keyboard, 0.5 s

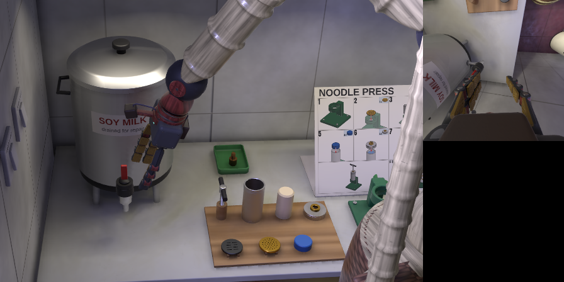R -113 924 1201, -33 93 17, 13 22 -97, 66. Camera 1199, 2 57 82, 100 -4 0

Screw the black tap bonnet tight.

esc
